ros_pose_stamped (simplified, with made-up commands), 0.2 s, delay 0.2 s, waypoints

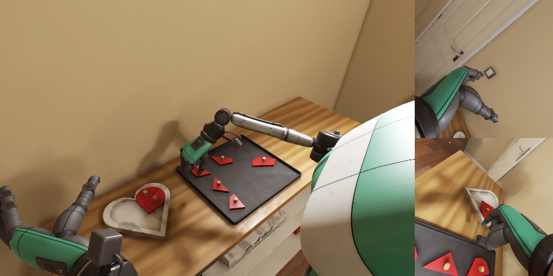R 472 -387 101, 7 -4 -100, 60 80 1, 14, tips 15 27 125, 15 68 125, 6 43 74, -10 40 66, -22 39 59. L 518 43 439, 61 -79 3, -79 -61 -4, 96, tips 15 12 123, 21 -106 124, 4 -106 125, -13 -107 122, -28 -104 102. Base. Camera 211 227 748, 27 -76 -60, -94 -35 3
right_pose: {position: {x: 0.4718, y: -0.3865, z: 0.1007}, orientation: {x: 0.315, y: 0.948, z: -0.008, w: 0.037}}
right_gripper: {position: 0.0141}
right_thumb: {thumb_x: 0.0153, thumb_y: 0.0266, thumb_z: 0.1246}
right_index: {index_x: 0.0150, index_y: 0.0679, index_z: 0.1254}
right_middle: {middle_x: 0.0062, middle_y: 0.0435, middle_z: 0.0741}
right_ring: {ring_x: -0.0102, ring_y: 0.0402, ring_z: 0.0660}
right_little: {little_x: -0.0216, little_y: 0.0390, little_z: 0.0592}
left_pose: {position: {x: 0.5181, y: 0.0431, z: 0.4392}, orientation: {x: 0.617, y: -0.321, z: 0.651, w: 0.304}}
left_gripper: {position: 0.0960}
left_thumb: {thumb_x: 0.0151, thumb_y: 0.0120, thumb_z: 0.1231}
left_index: {index_x: 0.0211, index_y: -0.1057, index_z: 0.1242}
left_middle: {middle_x: 0.0040, middle_y: -0.1062, middle_z: 0.1253}
left_ring: {ring_x: -0.0126, ring_y: -0.1069, ring_z: 0.1215}
left_little: {little_x: -0.0281, little_y: -0.1044, little_z: 0.1022}
base: {forward: 0.0000, left: 0.0000, turn_left: 0.000}

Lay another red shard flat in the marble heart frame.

right_pose: {position: {x: 0.4420, y: -0.4116, z: 0.0978}, orientation: {x: 0.176, y: 0.979, z: -0.013, w: 0.097}}
right_gripper: {position: 0.0147}
right_thumb: {thumb_x: 0.0157, thumb_y: 0.0262, thumb_z: 0.1248}
right_index: {index_x: 0.0149, index_y: 0.0681, index_z: 0.1253}
right_middle: {middle_x: 0.0060, middle_y: 0.0432, middle_z: 0.0738}
right_ring: {ring_x: -0.0102, ring_y: 0.0402, ring_z: 0.0661}
right_little: {little_x: -0.0214, little_y: 0.0390, little_z: 0.0592}
left_pose: {position: {x: 0.5182, y: 0.0431, z: 0.4390}, orientation: {x: 0.618, y: -0.321, z: 0.651, w: 0.304}}
base: {forward: 0.0000, left: 0.0001, turn_left: 0.000}
